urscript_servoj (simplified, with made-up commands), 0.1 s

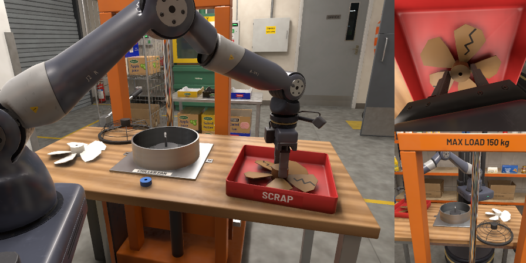R joints 80 64 49 0 66 -154, 162 -606 38, 0 -1 -100, -96 28 0, 51. Torso joints 544. Base. Camera -437 -262 373, 93 -18 -33, -20 -98 -2
servoj([1.4022, 1.1246, 0.8574, -0.0060, 1.1494, -2.6868])
rq_move(137)
set_torso([0.544])
set_base([0.000, 0.000, 0.0000])

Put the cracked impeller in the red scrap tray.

rq_move(106)
set_base([0.000, 0.000, -0.0003])
